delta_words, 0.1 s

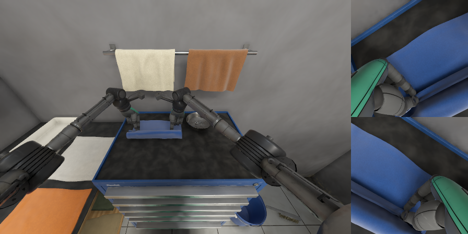R -21 448 464, -17 87 -45, 0 46 89, 0, tips 15 41 125, 16 57 126, 7 45 63, -10 42 56, -22 42 51. L -208 447 469, 17 87 -46, -1 -46 -89, 0, tips 15 -37 125, 16 -52 126, 6 -45 63, -10 -43 56, -22 -42 51. Base. Head 0 36. Camera 579, 0 61 79, 100 0 0

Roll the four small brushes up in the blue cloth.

R right 0t500502498i500496498m500499503r500499503l501499502 L right 0t501495497i501502498m500501506r500501504l501501503 B500500500 E499500
